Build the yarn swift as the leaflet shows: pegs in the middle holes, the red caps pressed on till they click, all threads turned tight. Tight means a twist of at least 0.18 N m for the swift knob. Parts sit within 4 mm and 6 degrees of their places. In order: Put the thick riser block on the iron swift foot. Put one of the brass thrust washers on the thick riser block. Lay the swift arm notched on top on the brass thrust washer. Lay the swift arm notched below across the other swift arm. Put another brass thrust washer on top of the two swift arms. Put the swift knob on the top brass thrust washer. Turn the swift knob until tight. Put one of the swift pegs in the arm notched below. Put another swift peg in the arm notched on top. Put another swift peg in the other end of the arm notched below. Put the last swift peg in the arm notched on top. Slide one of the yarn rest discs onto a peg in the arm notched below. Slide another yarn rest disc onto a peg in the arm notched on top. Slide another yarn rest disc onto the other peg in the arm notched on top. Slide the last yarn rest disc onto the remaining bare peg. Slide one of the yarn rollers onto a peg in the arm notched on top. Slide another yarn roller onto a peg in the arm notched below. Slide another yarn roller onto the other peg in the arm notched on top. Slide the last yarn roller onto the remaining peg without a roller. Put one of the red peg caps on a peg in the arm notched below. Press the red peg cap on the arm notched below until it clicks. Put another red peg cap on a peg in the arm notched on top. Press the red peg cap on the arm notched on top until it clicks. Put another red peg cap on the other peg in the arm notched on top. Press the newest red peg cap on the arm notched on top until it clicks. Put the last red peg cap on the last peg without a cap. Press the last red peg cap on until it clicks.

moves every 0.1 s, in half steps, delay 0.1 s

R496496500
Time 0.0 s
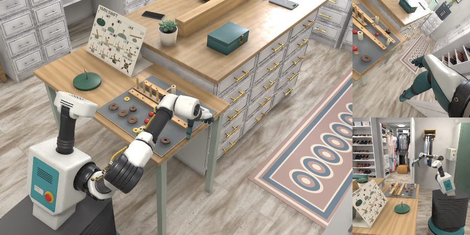C543 R527753504500600500554500584096t515488623i521606624m504606625r487607622l472604602e466721421

R496494498
R496486498e504492498
R496476496e504482496
R496466496502500498500e502468494
R494462496e504462494
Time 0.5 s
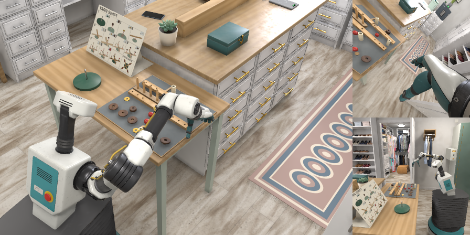C543 R527751503500600500554500584096t515488623i521606624m504606625r487607622l472604602e465719421

R496456498e502450496
R496450498e500444500
R498444500e496440504
R496442500e496440504
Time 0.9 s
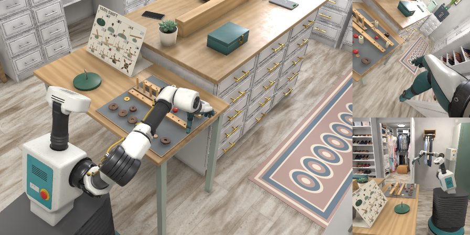C543 R527742503500600501554499584096t515488623i521606624m504606625r487607622l472604602e464709420

R496446500e498442502
R498452500e502446498
R498452498e502448494
R493442492502500498500e497448490
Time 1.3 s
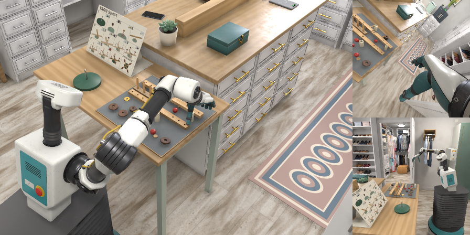C543 R527731503500600501554499584096t515488623i521606624m504606625r487607622l472604602e462696421

R489436489504500498500e493452481
R485430483506500496500e490454475
R482424479506500496500e488456473
R484426479506500496500e488456473
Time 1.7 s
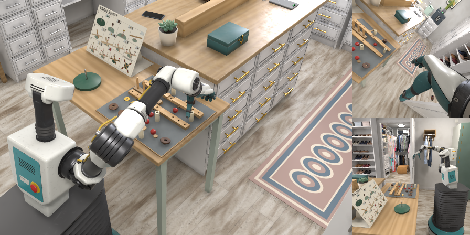C543 R525719501502600503554496584096t515488623i521606624m504606625r487607622l472604602e460685418

R485430483506500496500e490458475
R485436485506500498500e492460475
R485430481506500498500e490458475
R487430481504500498500e490458475
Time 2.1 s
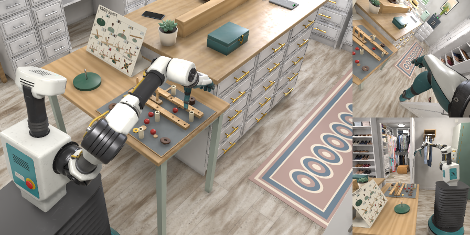C543 R523705497504600507554491584096t515488623i521606624m504606625r487607622l472604602e457675413

R485428481504500496500e490456477
R485434483504500496500e492458477
R485432483506500496500e492460477
R487436485e494462478
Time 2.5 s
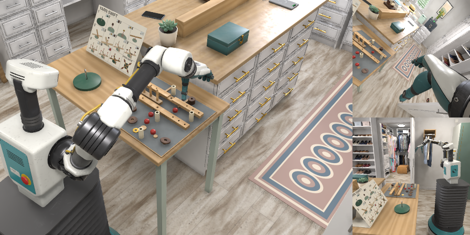C543 R520691493507599510553488584096t515488623i521606624m504606625r487607622l472604602e454666409

R489440487504500498500e495460480
R489442489504500498500e497460482
R489438489504500498500e495460482
R489438489e495460484
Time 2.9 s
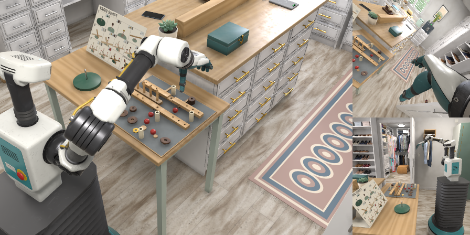C543 R519679490509599514553484583096t515488623i521606624m504606625r487607622l472604602e451657405

R489440489502500498500e497460482
R489440491504500498500e497460482
R489444491e499462482
R491444491502500498500e497460486
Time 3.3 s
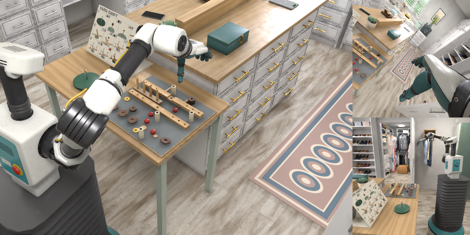C543 R517667487510598516553481583096t515488623i521606624m504606625r487607622l472604602e449648402

R491446493502500498500e499462486
R494444494e499460488
R494446496502500500500e501460488
R494450496e503462488
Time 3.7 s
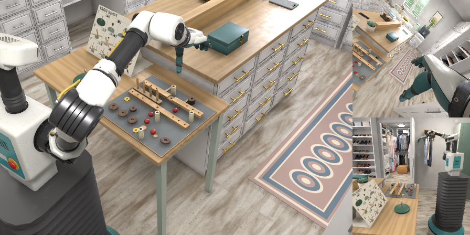C543 R516656485511598517553480582096t515488623i521606624m504606625r487607622l472604602e448639400

R494458498502500498500e507466483
R496468500e509474483
R498478500e507484489
R498490502e506494496
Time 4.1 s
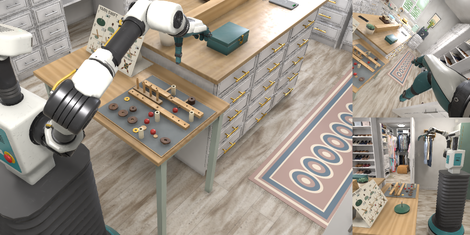C543 R515647484512598518553478582096t515488623i521606624m504606625r487607622l472604602e448631398

hold
hold
hold
hold
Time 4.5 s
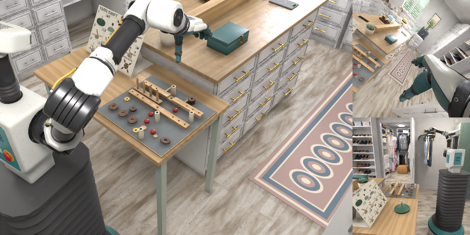C543 R515646484512598518553478582096t515488623i521606624m504606625r487607622l472604602e448630397

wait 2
R500496502
R506498500
R512500495
R518502493500498498500
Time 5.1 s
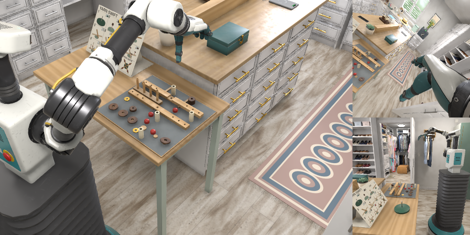C543 R515646484512598518553478582096t515488623i521606624m504606625r487607622l472604602e448630397

R521504490
R527508488502498498500
R531510488502498498500
R537514485
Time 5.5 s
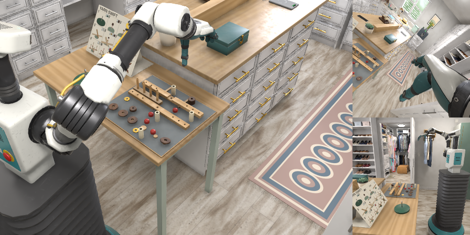C543 R520648481512597519551477583096t515488623i521606624m504606625r487607622l472604602e453634395

R541518485500498498500
R545522485500498496500
R549526482502498496500
R553532482502498496500
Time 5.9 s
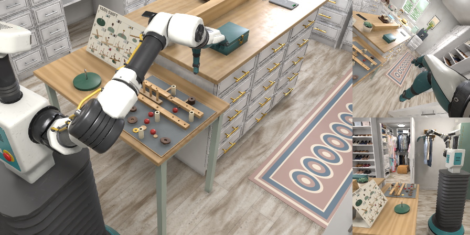C543 R529652477514597520550476583096t515488623i521606624m504606625r487607622l472604602e462641392

R557538484
R557544486500498498500
R559550490500498498500
R560558492
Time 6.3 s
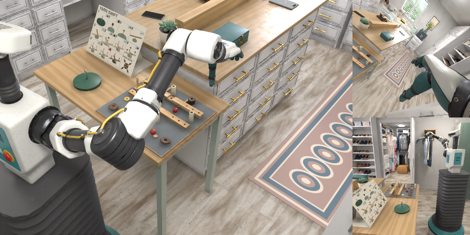C543 R541661473515596522548474584096t515488623i521606624m504606625r487607622l472604602e473654390

R560566496500500498500
R558572500
R554576504
R553582508498500498500
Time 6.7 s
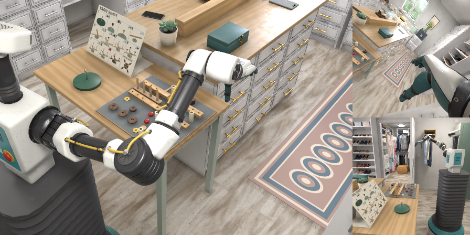C543 R554675472515596522547473584096t515488623i521606624m504606625r487607622l472604602e484671391

R549588514496500500500
R544592521e535584536
R536596525496500502500e533596544
R529598534496498502500e530602552
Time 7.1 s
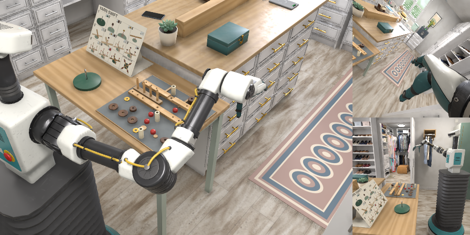C543 R565693474515597521548475584096t515488623i521606624m504606625r487607622l472604602e492689397

R525600538494498502500
R517600543494498502500
R510600547494498504500
R502596550494498504500
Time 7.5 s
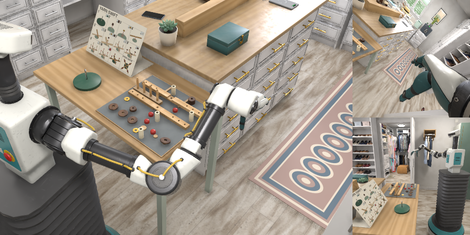C543 R570715482512598518547478586096t515488623i521606624m504606625r487607622l472604602e497709408

R494592557492498505500
R488588559492498503500
R482584559492496503500
R478580558492496505500
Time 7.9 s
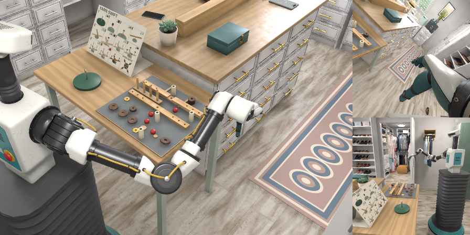C543 R570735493508599514546484587096t515488623i521606624m504606625r487607622l472604602e497725422

R472572560492496505500
R468566561492496505500
R466558557494496502500
R466552553494494502500
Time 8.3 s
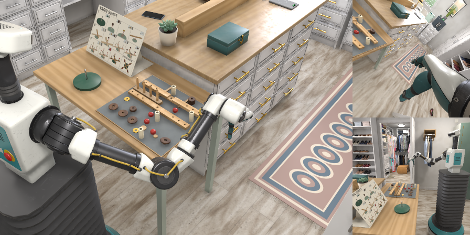C543 R565751505504600508544491589096t515488623i521606624m504606625r487607622l472604602e494736436

R466548549494494502500
R465540547494496502500
R465534543494496502500
R467528537494496502500
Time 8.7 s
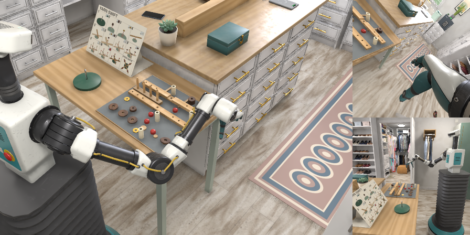C543 R558762515502600504541495591096t515488623i521606624m504606625r487607622l472604602e489743446

R470522532496496502500
R476516526496496502500
R479512520
R483508515498498500500
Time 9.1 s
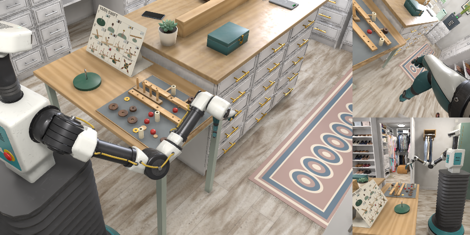C543 R553768522500600501538499592096t515488623i521606624m504606625r487607622l472604602e486747453

R489504509
hold
hold
hold
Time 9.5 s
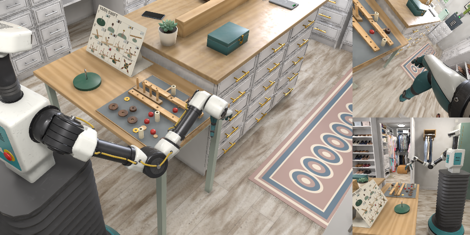C543 R551770524500600500537500593096t515488623i521606624m504606625r487607622l472604602e484748455

hold
R496494500
R494492498
hold
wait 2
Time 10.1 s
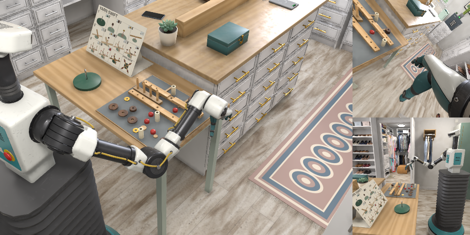C543 R550769524500600500537500593096t515488623i521606624m504606625r487607622l472604602e484748455

hold
Rr500499500
Ri501500500m501500500r500482501l500495503
Ri502500500r501452490l503467506
Ri502500500m502500500r502438461l507440489
Rr502456449l507442460
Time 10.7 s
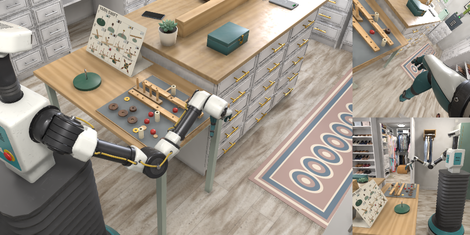C543 R550769524500600500537500593096t515488623i522605624m505606625r488585622l473594607e484748455

Rr501482461l502470455
Rr501498480l500494469
Rl501502489
R496496502t500504501i501494501m500495500r500500495l501501496
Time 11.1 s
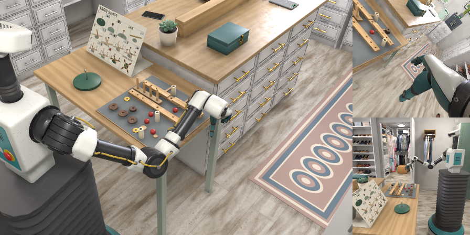C543 R550769524500600500537500593096t515488623i523606624m506606625r490540571l478538564e484748455

R487500517t500512501i501485501m500488500r500500498
R478506534t500511501i500486501m500488500
R475508540t500513500i500489500m500488500
R479506538t500512500i500489500m500488500
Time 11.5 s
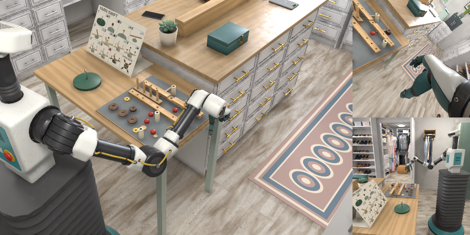C543 R549770527500600500537500593081t515498624i524592626m506596625r490540566l479539560e483749458

R488502523t500512500i500496500m500488500
Rt500506500i500496500m500495500
Rt500501500i500500499
Rt500507500i500494500m500497500r500500499l500500499
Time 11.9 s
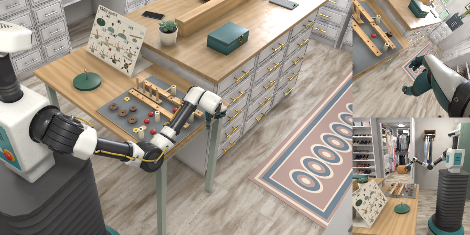C543 R546771533500600500537500593058t515511624i524584626m506583625r490540566l479539560e480750463

R496496498t500502500i500498500m500498500r501500500
Rt500509499i500495500m500495499r500500499 B502500503
Rt500498500i500501500m501500500r500500501 B508498512
B517496525
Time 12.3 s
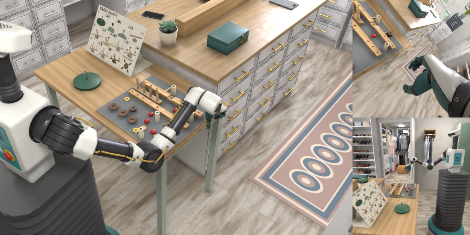C543 R546771533500600500537500593051t515515624i524580625m506581625r491540566l478539559e480750463

Rm500502500 B526494537
B534493548
B540492556
B542491560
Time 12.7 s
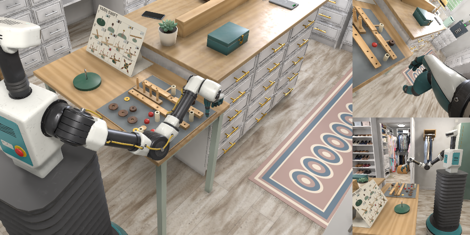C543 R545771556500600500527500596054t515512624i524581625m506582625r490540567l478539559e487749481

B542491560
B540492557
B535494549
B527495539
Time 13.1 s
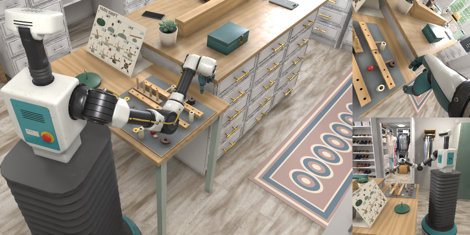C543 R538772598500600500510500599054t515512624i524581625m506582625r490540567l478539559e494750513

B518496527
B508498513
hold
hold
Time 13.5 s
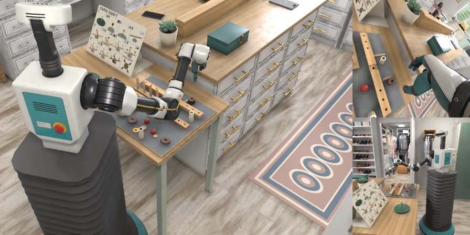C543 R531772618500600499501501600054t515512624i524581625m506582625r490540567l478539559e495750528

hold
hold
R498500506
hold
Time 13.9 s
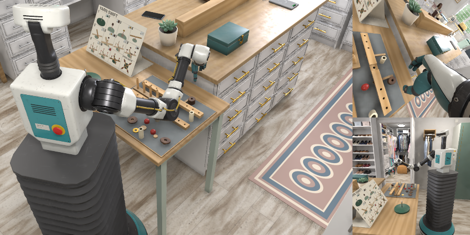C543 R531771616500600500502500600054t515512624i524581625m506582625r490540567l478539559e495750528

hold
hold
hold
hold
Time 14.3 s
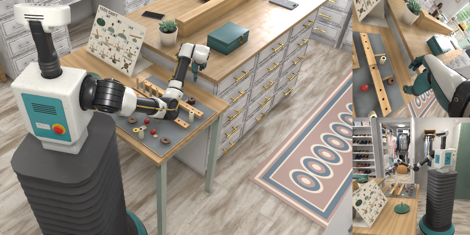C543 R531771617500600500502500600054t515512624i524581625m506582625r490540567l478539559e495750528

R496518500
R494542504
R490570505
R490582507
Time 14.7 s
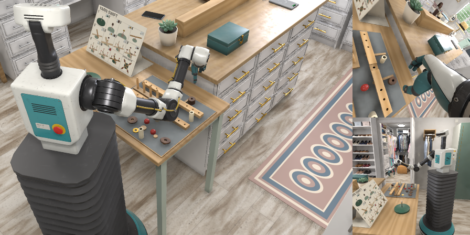C543 R531776617500600500502500600054t515512624i524581625m506582625r490540567l478539559e494751528

R490586505
R492576505
R492556503
R494536500
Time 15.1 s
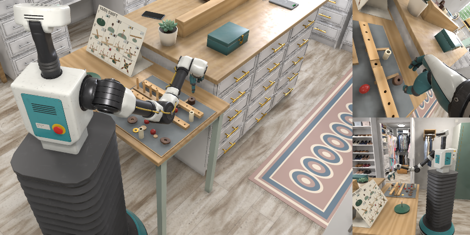C543 R530793619500600500502500600054t515512624i524581625m506582625r490540567l478539559e490754527

R498516498
hold
hold
hold
